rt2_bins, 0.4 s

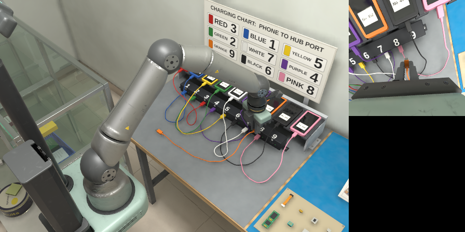R 596 -186 930, 8 -3 -100, -29 -96 0, 11. Base. Camera -172 -628 1879, 45 54 -71, 72 -69 -7

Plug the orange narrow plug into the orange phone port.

0 173 153 124 127 128 183 255 128 128 128
